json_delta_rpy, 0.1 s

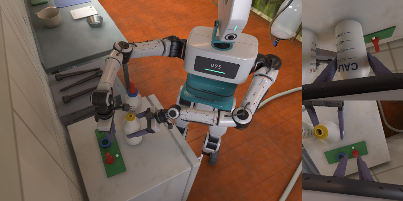R 578 -367 1075, -1 0 -100, 96 28 -1, 32. L 452 -342 961, 32 -81 -50, 93 36 0, 91. Base. Camera 1002 -19 1942, -60 -22 -77, -33 94 -1

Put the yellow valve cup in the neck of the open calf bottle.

{"right": {"position": {"x": 1.0, "y": -0.9, "z": -18.6}, "rotation": {"roll": 0.1, "pitch": 0.2, "yaw": 4.1}}, "left": {"position": {"x": -0.6, "y": -0.1, "z": -1.3}, "grip": 0.64}}
